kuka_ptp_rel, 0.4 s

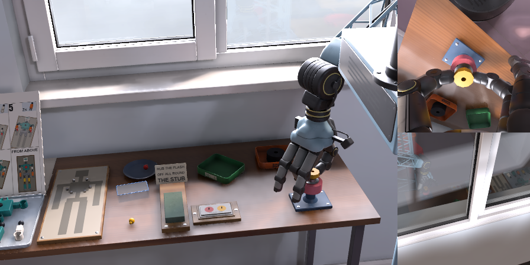R joints 20 89 46 128 60 -55 168, 405 206 85, 0 0 -100, -63 78 1, 28, tips 0 -27 158, 30 94 177, 0 24 160, -30 96 176. Torso joints 720. Camera -672 470 824, 87 2 -48, 0 -100 -4

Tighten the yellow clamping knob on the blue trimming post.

PTP_REL {A1 0.64, A2 0.46, A3 0.59, A4 0.10, A5 0.13, A6 -0.79, A7 -0.25}
GRIP(13.6)
SET_thumb({thumb_x 0.0, thumb_y -1.3, thumb_z 1.5})
SET_middle({middle_x 0.0, middle_y 3.8, middle_z 2.1})
SET_torso({t1 -1.1})
